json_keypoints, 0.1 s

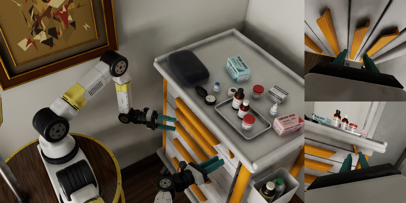R 642 -313 995, 100 0 0, 0 -87 50, 26. L 652 48 856, 70 -72 -1, 0 -1 100, 60. Camera 37 -841 2157, 33 61 -72, 87 -50 -2
{"right": {"points": [522.5, -313.1, 994.8, 642.4, -292.7, 983.0, 642.6, -332.7, 1006.2]}, "left": {"points": [567.9, 134.2, 856.8, 651.7, 48.0, 896.4, 651.5, 48.4, 816.0]}}

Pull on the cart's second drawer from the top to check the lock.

{"right": {"points": [522.5, -313.2, 994.8, 642.5, -292.8, 983.0, 642.6, -332.8, 1006.2]}, "left": {"points": [573.0, 129.0, 857.1, 656.8, 42.7, 896.7, 656.6, 43.2, 816.2]}}
